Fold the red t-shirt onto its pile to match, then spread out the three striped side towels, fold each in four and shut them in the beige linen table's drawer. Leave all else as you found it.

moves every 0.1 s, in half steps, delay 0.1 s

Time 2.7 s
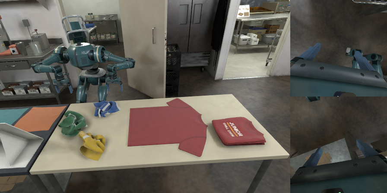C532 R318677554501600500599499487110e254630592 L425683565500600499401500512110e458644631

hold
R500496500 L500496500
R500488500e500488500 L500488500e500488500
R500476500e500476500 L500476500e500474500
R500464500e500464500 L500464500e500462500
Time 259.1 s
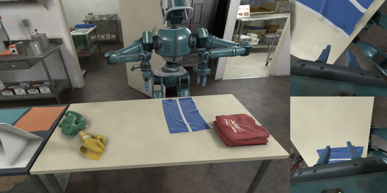C532 R492638488501599486495514599052e432596538 L597648514501600491462508592050e670591533

R474500513
R492500503
hold
hold
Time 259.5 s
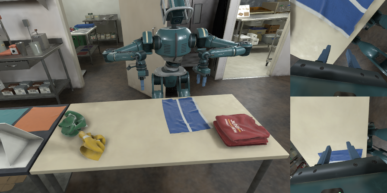C532 R490638489501599486496514599049e430596542 L597648514501600491462508592050e670591533

hold
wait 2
B500498500
B500495500
B500492500
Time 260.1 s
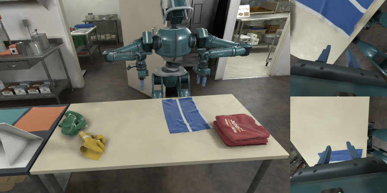C532 R489638489501599486496514599049e429596542 L596648514501600491462508592050e669591533

B500490500
B501488500
B501486500
B501484500
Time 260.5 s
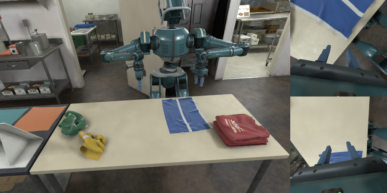C532 R484638489501599486496514599049e424596541 L591648513501600491462508592050e664591533

B500481500
B501479500
B501477500
B501475500
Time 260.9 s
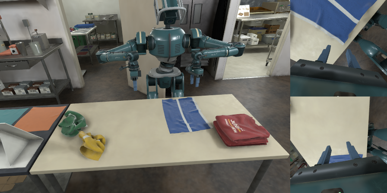C532 R474638488501599486496514599049e416596541 L581648512501600491462508592050e655591532

B501473500
B501471500
B501470500
B501468500
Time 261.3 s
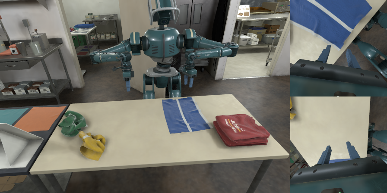C532 R461638487501599486496514599049e403596540 L568648512501600491462508592050e643591531

B501467499
B501465499
B501464500
B501463500
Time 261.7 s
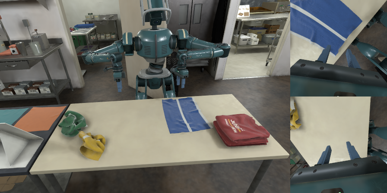C532 R448638486501599486496514599049e388596539 L555648511501600491462508592050e628591530

B502462500
B502461500
B501460500
B501460500
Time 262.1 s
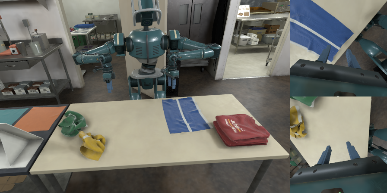C532 R429638485501599486496514599049e372596538 L536648509501600491462508592050e611591529

R500500502 B501459500
B502459500
B502459500
B502460500
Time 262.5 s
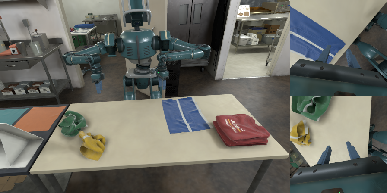C532 R412638484501599486496514599049e354596537 L518648508501600491462508592050e594591528

R500500500 B501460500
B501460500
B501460499
B501461499
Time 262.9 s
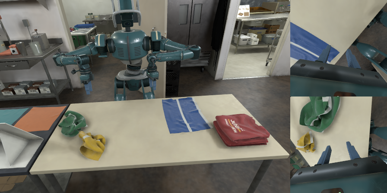C532 R394638483501599486496514599049e337596536 L501648507501600491462508592050e576591527

B501462500
B502463500
B502464500
B501465500
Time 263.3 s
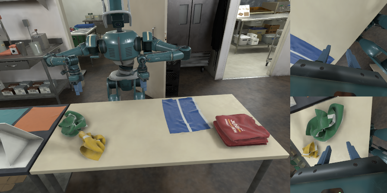C532 R380638482501599486496514599049e321596535 L487648506501600491462508592050e560591525

B501466500
B501468500
B501470500
B501471500
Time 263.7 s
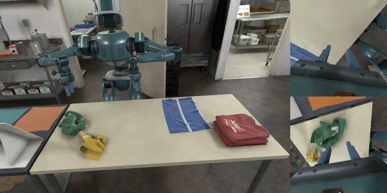C532 R366638481501599486496514599049e307596534 L473648505501600491462508592050e546591524

B501473500
B501475500
B501477500
B501479500
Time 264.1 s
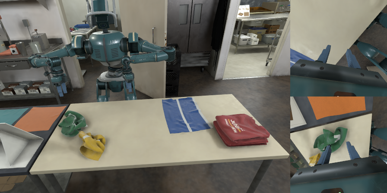C532 R355638480501599486496514599049e296596533 L462648504501600491462508592050e535591524

B501481500
B500483500
B500486500
B500488500
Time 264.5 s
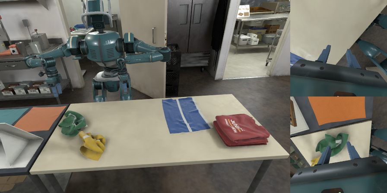C532 R348638480501599486496514599049e288596533 L455648504501600491462508592050e528591523

B501491500
B501493500
B500495500
hold
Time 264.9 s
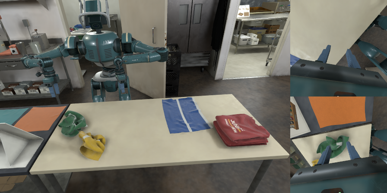C532 R344638479501599486496514599049e285596532 L452648504501600491462508592050e525591523

hold
hold
hold
hold
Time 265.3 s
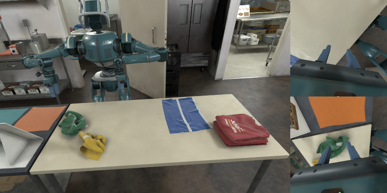C532 R345638480501599486496514599049e285596532 L452648504501600491462508592050e525591523

hold
B500497500
B500493500
B501490500
B501492500
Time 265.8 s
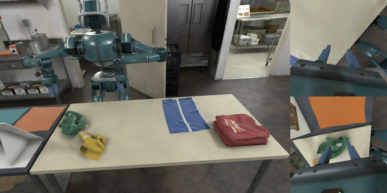C532 R342638479501599486496514599049e282596532 L449648504501600491462508592050e522591523

hold
B500499500
B500499500
B500497500
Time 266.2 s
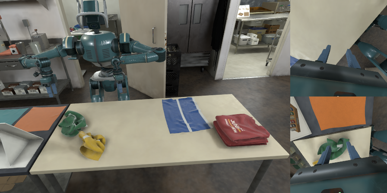C532 R341638479501599486496514599049e281596532 L448648503501600491462508592050e521591523

B500496500
B500495500
B500495500
B500494500
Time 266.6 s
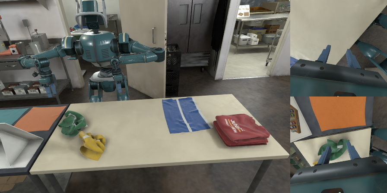C532 R339638479501599486496514599049e279596532 L446648503501600491462508592050e519591523

B501493500
B501492501
B500491501
B500491500
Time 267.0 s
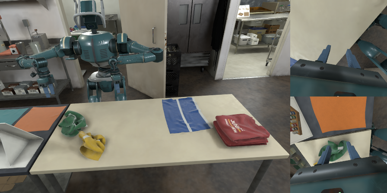C532 R335638479501599486496514599049e276596531 L442648503501600491462508592050e516591522

B501490500
B501490500
B500490500
B500490500
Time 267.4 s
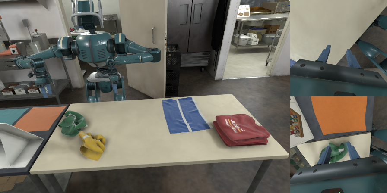C532 R332638478501599486496514599049e272596531 L439648502501600491462508592050e512591522

B501489500
B501489500
B501489500
B500489500
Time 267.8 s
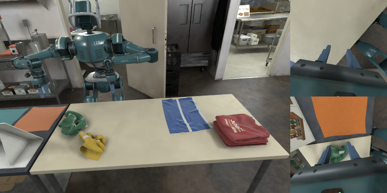C532 R326638478501599486496514599049e267596531 L433648502501600491462508592050e507591522

B500489500
B501490500
B501490500
B501490501
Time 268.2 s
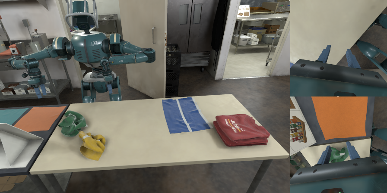C532 R322638477501599486496514599049e263596530 L429648502501600491462508592050e502591521

B500491501
B500491500
B500492500
B501492500
